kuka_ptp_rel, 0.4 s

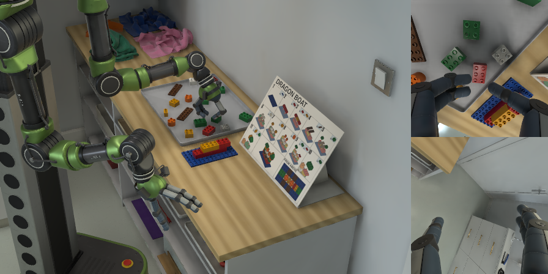R joints 6 -1 116 0 -106 -1, 560 -268 973, 75 -7 -66, 66 -5 75, 126, tips 0 -75 146, 12 74 147, -12 74 147. L joints 45 -5 100 35 -75 118, 398 454 831, 0 -1 -100, 97 -23 0, 26, tips 0 22 129, 12 -20 130, -12 -21 131. Torso joints 697. Base. Camera 1057 -1452 2106, -28 78 -56, 94 33 0

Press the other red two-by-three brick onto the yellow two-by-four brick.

L: PTP_REL {A1 0.03, A2 0.01, A3 -1.06, A4 0.18, A5 0.84, A6 -0.65}
L: GRIP(25.4)
